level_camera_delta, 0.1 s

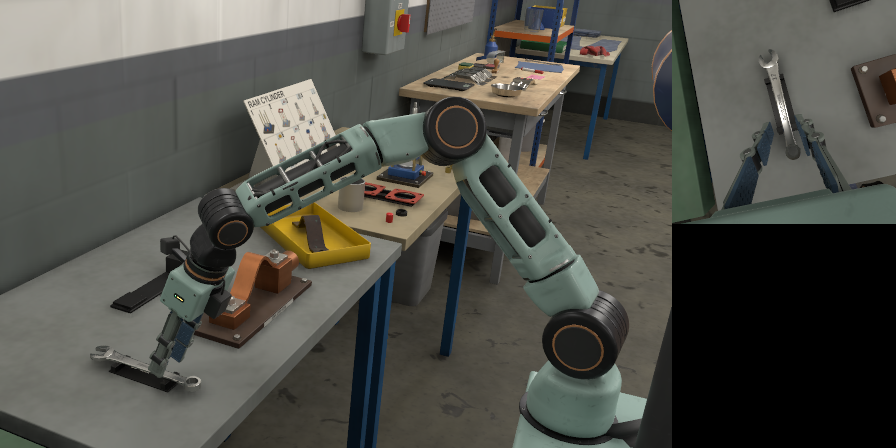R -226 647 1014, -34 93 15, 42 0 91, 40. Base. Camera 704, 2 37 93, 100 -7 0

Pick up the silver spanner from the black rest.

R491514506500499500500 B500500500
